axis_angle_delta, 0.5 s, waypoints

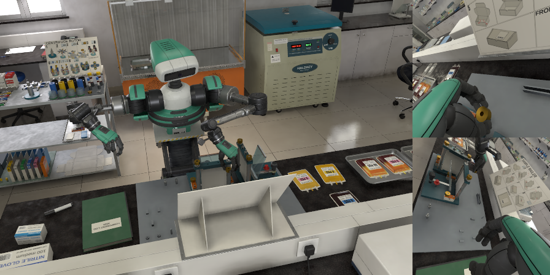R 429 -337 315, 0 1 -100, 50 87 0, 35, tips 15 22 125, 24 71 125, 7 72 125, -10 40 66, -21 39 59. L 544 159 205, 1 0 -100, -67 -74 0, 21, tips 15 -28 124, 23 -63 125, 6 -64 125, -10 -42 57, -22 -42 51. Base. Camera 1816 -171 1187, -84 15 -52, 21 98 -4

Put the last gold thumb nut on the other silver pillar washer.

right position: 0.0 0.0 0.0; rotation: -0.99 0.04 -0.15 0.1; gripper: 3.5; thumb: 0.0 0.0 0.0; index: 0.0 0.0 0.0; middle: 0.0 0.0 -0.1; ring: 0.0 0.0 0.0; little: 0.1 0.0 -0.1
left position: -5.9 1.6 5.9; rotation: 0.01 0.02 -1.00 30.2; gripper: 0.6; thumb: 0.1 -1.0 -0.2; index: -0.1 0.5 -0.1; middle: 0.0 0.4 -0.1; ring: 0.0 0.0 0.0; little: 0.1 0.1 0.1
base: 0.0 0.0 0.0
